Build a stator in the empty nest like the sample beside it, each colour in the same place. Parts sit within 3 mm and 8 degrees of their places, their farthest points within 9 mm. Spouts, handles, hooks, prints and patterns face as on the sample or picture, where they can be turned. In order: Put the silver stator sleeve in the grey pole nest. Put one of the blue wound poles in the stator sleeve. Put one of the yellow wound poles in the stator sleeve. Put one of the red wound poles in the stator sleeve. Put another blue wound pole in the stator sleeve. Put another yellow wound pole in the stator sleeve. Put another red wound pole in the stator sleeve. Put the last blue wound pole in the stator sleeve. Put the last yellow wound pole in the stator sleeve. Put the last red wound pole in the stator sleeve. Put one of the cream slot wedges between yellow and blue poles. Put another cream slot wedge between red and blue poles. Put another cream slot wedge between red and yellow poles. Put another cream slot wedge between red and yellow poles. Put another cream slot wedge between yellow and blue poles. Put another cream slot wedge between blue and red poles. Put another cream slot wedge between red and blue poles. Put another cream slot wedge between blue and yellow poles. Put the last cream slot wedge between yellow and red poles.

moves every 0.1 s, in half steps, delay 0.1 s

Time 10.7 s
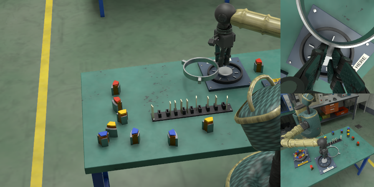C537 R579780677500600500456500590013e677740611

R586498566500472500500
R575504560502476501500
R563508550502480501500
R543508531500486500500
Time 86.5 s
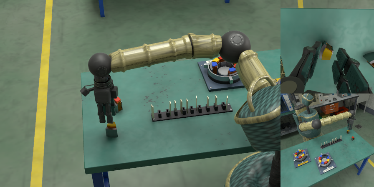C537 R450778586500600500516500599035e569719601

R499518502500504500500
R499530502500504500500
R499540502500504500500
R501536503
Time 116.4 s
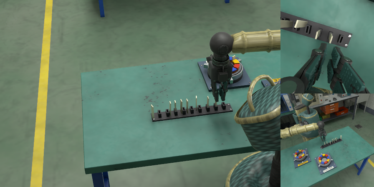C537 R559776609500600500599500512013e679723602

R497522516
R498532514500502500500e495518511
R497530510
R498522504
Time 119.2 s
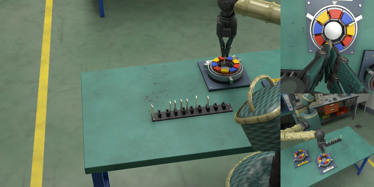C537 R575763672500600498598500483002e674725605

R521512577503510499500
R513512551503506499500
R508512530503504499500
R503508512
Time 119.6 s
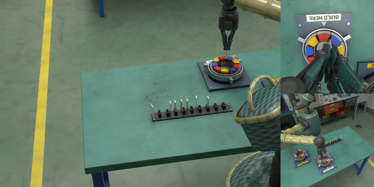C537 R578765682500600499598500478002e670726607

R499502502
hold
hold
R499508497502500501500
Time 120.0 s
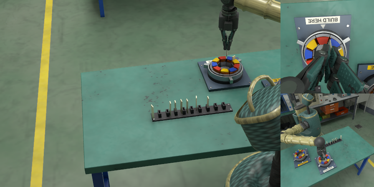C537 R578766682500600500598500478002e670726607

R499516497
R498522499501500503500
R498526499e509518504
R499532497e508520506
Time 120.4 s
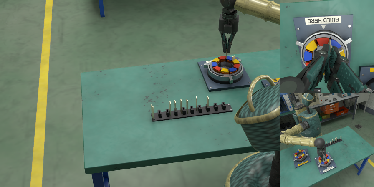C537 R578770682499600501598501478002e672728608

R498540499
R500540500
R500536500
R498530499
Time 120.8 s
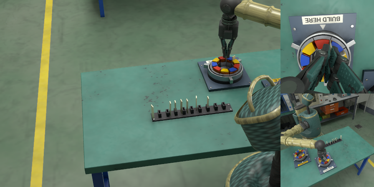C537 R578777682499600501598501478002e674731609

R498526499
R498524499
R500524500
R500526500
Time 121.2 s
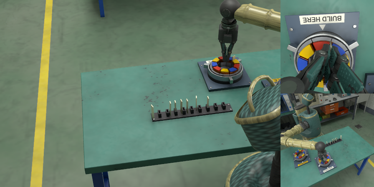C537 R578780682499600502598502478002e674732609

R500532500
R500538500
R499540502
R499524502
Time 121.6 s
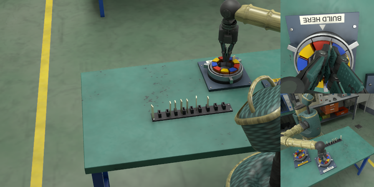C537 R578780682499600503598502478002e675732609

R499508502
R499504502
hold
hold
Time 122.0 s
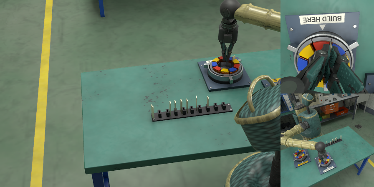C537 R578780682499600501598501478002e674732609

R498502499500500500510
R498496499500500500507
R498486499
R498470499
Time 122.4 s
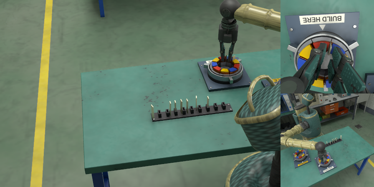C537 R578779682499600501598501478013e674731609

R496446494
R493432483
R478450443500494500500
R463480405498488499500
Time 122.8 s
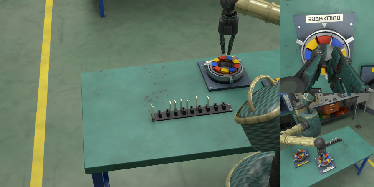C537 R576768676499600501598502480013e673727607

R458496389499486497500e519496489
R455502385498484499500
R456506384498484499500
R456508384498484499500
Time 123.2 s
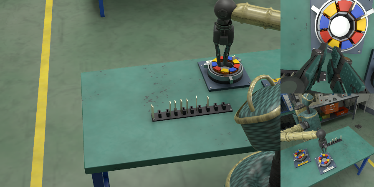C537 R567768652500600501600500491013e676725604

R455510385498484499500
R455512385497484501500
R456516384497482501500e489490499
R458518389498482499500e483490503
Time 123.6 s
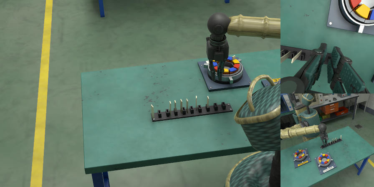C537 R556771624500600501600500506013e675722603

R461520401498486499500
R467522416497488501500
R478522443497492501500
R490520471497494501500
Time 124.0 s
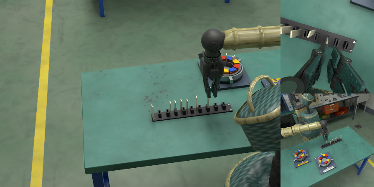C537 R551775608500600501599500513013e671719603

R494512488
hold
hold
hold
hold
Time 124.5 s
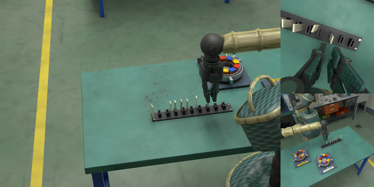C537 R550776607500600500599500514013e670719604

hold
hold
R500502500
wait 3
R499502506500502500500
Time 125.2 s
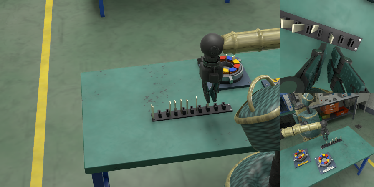C537 R550777608500600500599500514013e671719604

R498510514500504500500
R499522517500504500500
R498532514
R498528508500502500500
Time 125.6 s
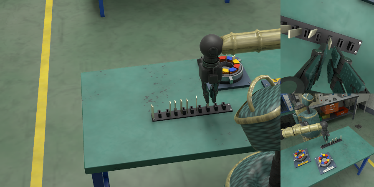C537 R550781611500600500599500512013e670721605

R498520504
R500510500
hold
hold
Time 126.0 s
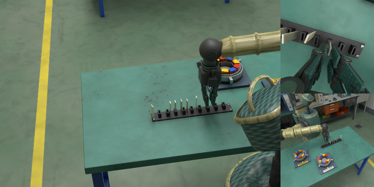C537 R550784611500600500599500511013e670722606

hold
R498500499501500498487
hold
hold
hold
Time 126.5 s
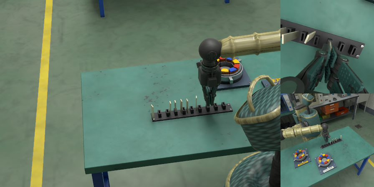C537 R550784611501600500599499511002e669721606

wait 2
R500492500
R500482500499500502500
R500462500
R501438503e502486492
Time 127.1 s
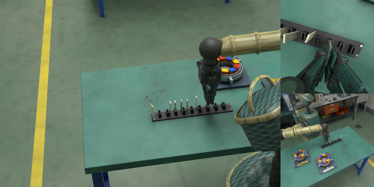C537 R550780612500600499599500511002e670720605

R513430519501488498500e508494493
R536440550501470498500
R551460573500458500500
R555474580500450500500
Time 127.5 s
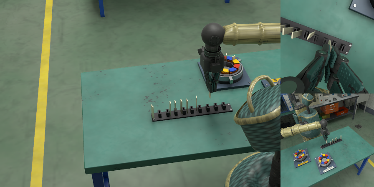C537 R555768619500600500597500526002e675722603

R555484580500446500500
R555488580501446498500
R557492580501446498500
R555494580502446501500
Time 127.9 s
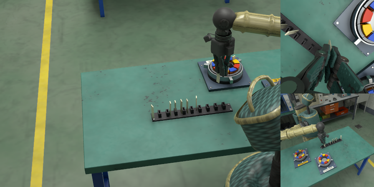C537 R567764637500600499579500561002e681729604

R555496580502444501500
R557498580503444499500e515532505
R554500581503446499500
R556502582501446498500
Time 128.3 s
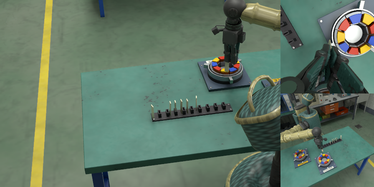C537 R580763655500600499547500588002e685736604

R551504573501450498500
R543508563502456501500
R532510549503466499500
R521510530503478499500
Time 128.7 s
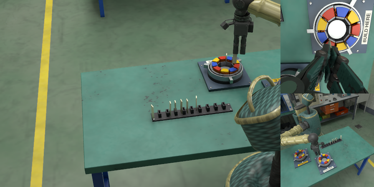C537 R591765671500600499511501599002e686739605

R509508513501488498500
R503504504
hold
hold
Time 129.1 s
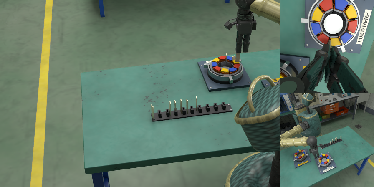C537 R593766673501600500505500600002e686739605

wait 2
R498506499
R498516499
R500524500
R501526498
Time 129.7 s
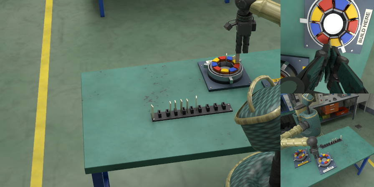C537 R593769673501600500505500600002e687740605

R499532497
R498540499
R499540502501500498500
R500536500
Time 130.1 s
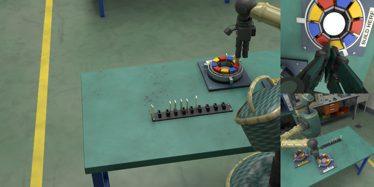C537 R593776673501600500505500600002e688743605

R500532500
R500528500
R500526500
R500524500
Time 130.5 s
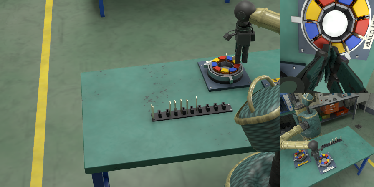C537 R593780673501600501505499600002e689745605

R500526500
R499534502
R499540502
R499542502
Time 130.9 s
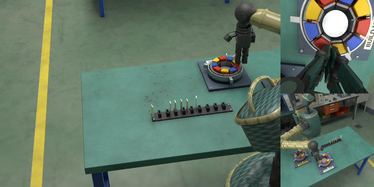C537 R593780673500600502505498600002e690745605

R501526503
R501510503
R501506503
hold
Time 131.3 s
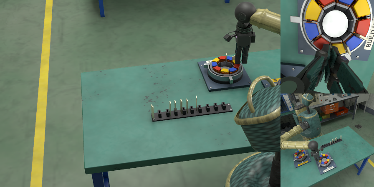C537 R593780673500600500505500600002e689745605

hold
R500502500500500500510
R498498499500500500507
R498486499
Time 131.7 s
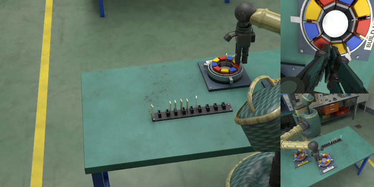C537 R593781673500600500505500600015e690745605

R496468498e495494502
R494446495e490488502
R487434489500496500500
R461450466500478500500
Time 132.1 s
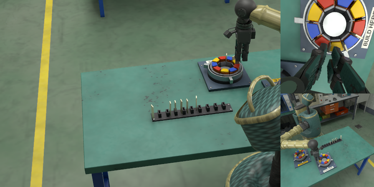C537 R592772673500600500505500600013e687742605

R435478440500458500500
R425496433500446500500
R428502437500442500500
R430504438498442499500
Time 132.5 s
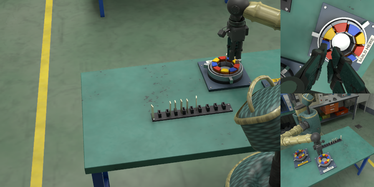C537 R579767661500600501473499596013e682738607

R428506437498442499500
R428508437499440502500
R431508436499440502500e465498517
R431508436499442502500
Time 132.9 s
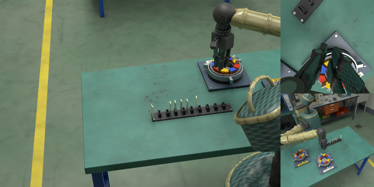C537 R564769647500600501433500575013e674735610

R430512438497442501500
R432514439497442501500
R433516441499444502500
R439518447500448500500
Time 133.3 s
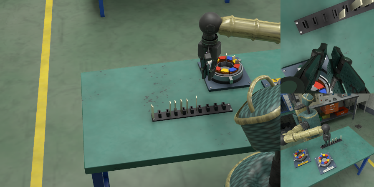C537 R547772631500600500406500533013e664733614

R450520456500456500500
R467520471499470502500
R485514486499482502500
R496508494
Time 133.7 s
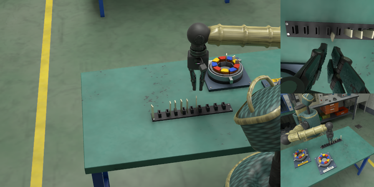C537 R539776625500600500401500510013e658733616

R499502497
hold
hold
R499504493
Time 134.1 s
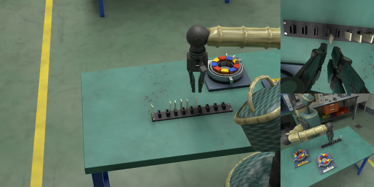C537 R539776624500600500400500508013e658734616

R496510485500504500500
R497522483e499512506
R496532485500504500500
R497532492
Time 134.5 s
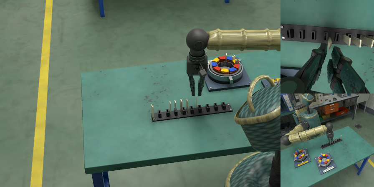C537 R538781621500600500401500511013e658735617

R499522497
R500510500
hold
hold
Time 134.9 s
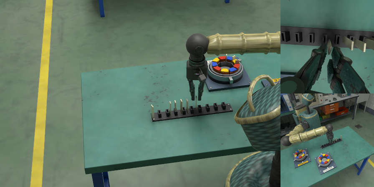C537 R538784621500600500401500511013e658737617

hold
R498498499500500500487
hold
hold
hold
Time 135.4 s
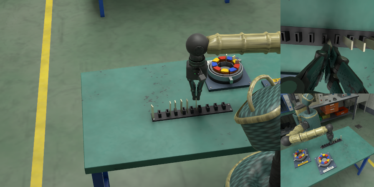C537 R538784621500600500401500511002e658736617

R501494498
R500484500
R499462502
R501438503
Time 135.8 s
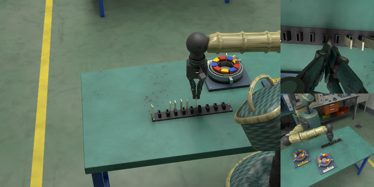C537 R538780621500600500401500511002e658735616

R511430523500494500500
R527440559500486500500
R539458590500480500500
R547472602500476500500
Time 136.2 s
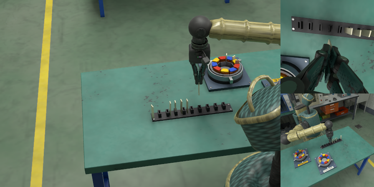C537 R544767633499600499400499502002e660733615

R547480602501474498500
R546486604503474499500e509520504
R546492604503474499500
R549496606503472499500
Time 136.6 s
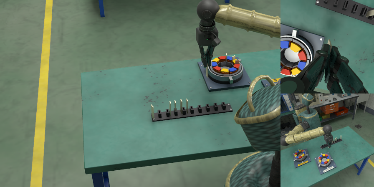C537 R554764656500600499402499482002e663737615

R547498607503472499500
R545500606503474499500
R542506598503476499500
R537508584503478499500
